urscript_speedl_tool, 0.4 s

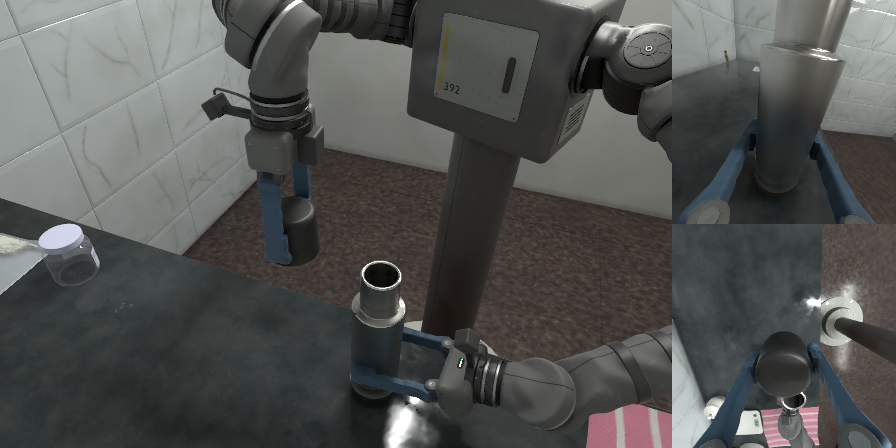R -63 396 474, 0 100 -1, 31 1 95, 72. L 51 612 439, -87 22 44, 45 0 89, 72. Camera 694, 0 63 78, 100 1 0

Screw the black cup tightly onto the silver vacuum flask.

speedl(in_tool([-0.188, 0.002, 0.000, 0.00, 0.00, 0.04]), a=5) # right
rq_move(126) # right
speedl(in_tool([0.000, 0.000, 0.000, 0.00, 0.00, 0.00]), a=5) # left
rq_move(127) # left
